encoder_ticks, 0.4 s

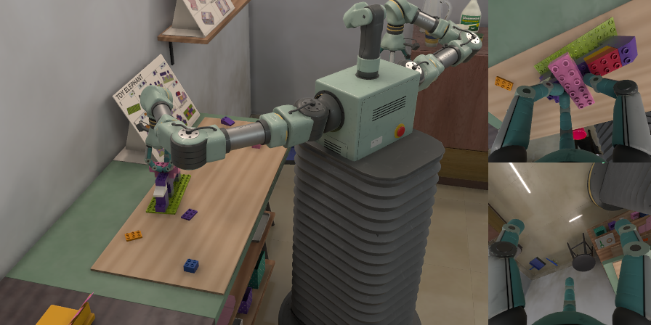R joints 121 90 -88 130 -133 154 91, 261 -428 239, 0 0 -100, 37 93 0, 142, tips 0 -82 147, 71 41 147, -71 41 147. L joints 105 84 -100 104 -125 113 -63, 388 507 131, 3 -1 -100, 69 -72 3, 28, tips 0 32 145, 9 -15 140, -8 -14 141. Torso joints 348. Base. Camera -964 1225 1056, 68 -52 -52, -62 -78 -3
3426,3076,1052,3528,540,3799,3089,142,0,-82,147,71,41,147,-71,41,147,3244,3000,910,3231,631,3337,1327,28,0,32,145,9,-15,140,-8,-14,141,348,0,0,2048

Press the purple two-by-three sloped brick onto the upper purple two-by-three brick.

3426,3077,1052,3529,541,3798,3089,142,0,-82,147,71,41,147,-71,41,147,3244,3000,910,3231,629,3339,1327,51,0,36,147,27,-17,146,-28,-17,147,348,0,0,2048
